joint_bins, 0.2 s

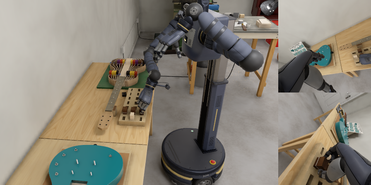R joints 51 -4 -86 80 18 -59 15, 482 194 56, 39 -15 -91, 35 94 -1, 21, tips 15 21 124, 15 71 125, 6 44 74, -10 40 66, -21 39 59. L joints 97 88 -55 123 92 -94 34, 399 382 463, 0 0 -100, -100 0 0, 96, tips 15 12 123, 21 -106 124, 4 -106 125, -13 -107 122, -28 -104 102. Torso joints 793. Base. Camera 739 1315 877, -18 -84 -52, -97 23 -3

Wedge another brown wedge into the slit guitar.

128 128 128 128 128 128 128 55 128 129 128 128 127 128 128 128 128 128 128 128 128 128 128 128 128 128 128 128 128 128 255 128 128 128 128 128 128 128 128 128 128 128 128 128 128 128 128 128 128 128
